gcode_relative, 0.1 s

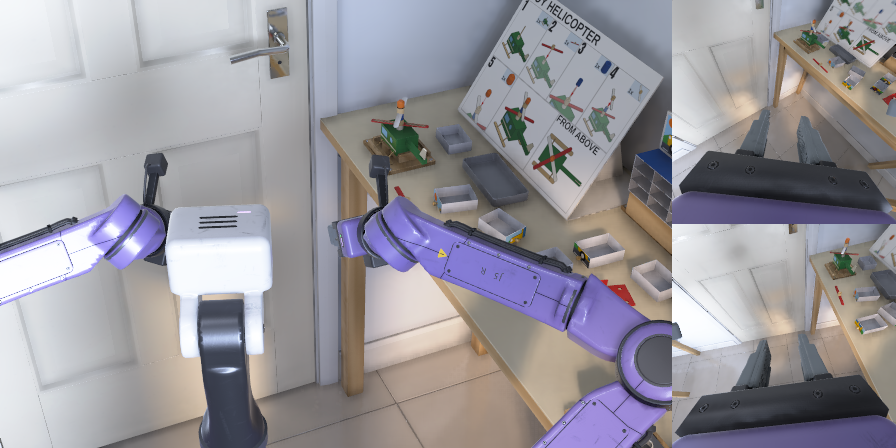R 535 -111 215, 76 30 -57, 37 -93 0, 40. L 535 110 215, 76 -30 -57, -37 -93 0, 40. Base. Camera -565 -114 1074, 79 2 -61, 2 -100 0

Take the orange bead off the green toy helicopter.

M100 (base) 19.1 0.0 0.0
